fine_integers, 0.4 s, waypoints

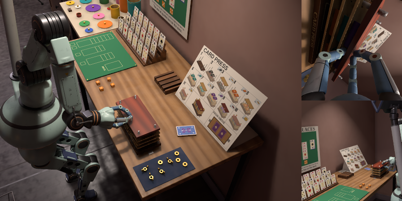R 271 -342 123, 90 0 -43, 43 -5 90, 14, tips 0 -22 148, 10 7 144, -5 8 144. Base. Camera -28 -1146 1079, 32 63 -71, 89 -45 0
27116,-34171,12277,15765,14920,9965,1362,0,-2250,14825,1026,709,14429,-536,781,14438,0,0,0

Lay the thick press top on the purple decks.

25959,-34057,12236,15779,14924,9969,1292,0,-2149,14826,1081,617,14416,-569,666,14461,13,-4,-1
